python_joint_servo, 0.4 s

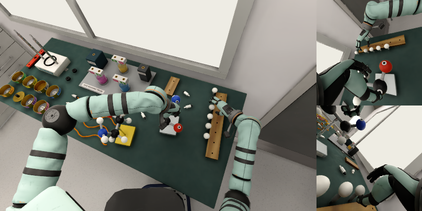R joints 14 20 23 98 85 -73 -27, 524 -341 73, 46 25 -85, 75 40 53, 47, tips 13 10 105, 18 69 105, 4 69 105. L joints 102 19 -82 83 108 -76 47, 440 -122 181, -8 28 -96, -48 83 28, 53, tips 12 -6 105, 18 -72 105, 3 -73 105. Torso joints 289. Base. Camera 148 -155 850, 46 10 -88, -2 -99 -13
right.servo_j([0.236, 0.348, 0.408, 1.713, 1.476, -1.281, -0.465])
right.gripper.move(0.047)
right.move_thumb(0.013, 0.010, 0.105)
right.move_index(0.018, 0.069, 0.105)
right.move_middle(0.004, 0.069, 0.105)
left.servo_j([1.786, 0.331, -1.433, 1.441, 1.883, -1.334, 0.812])
left.gripper.move(0.053)
left.move_thumb(0.012, -0.006, 0.105)
left.move_index(0.018, -0.072, 0.105)
left.move_middle(0.003, -0.073, 0.105)
torso.move(0.289)
base.move(0.000, 0.000, 0.000)

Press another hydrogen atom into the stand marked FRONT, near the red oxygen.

right.move_thumb(0.013, 0.009, 0.105)
right.move_index(0.017, 0.069, 0.105)
left.servo_j([1.666, 0.400, -1.339, 1.490, 1.885, -1.252, 0.557])
left.move_middle(0.003, -0.072, 0.105)
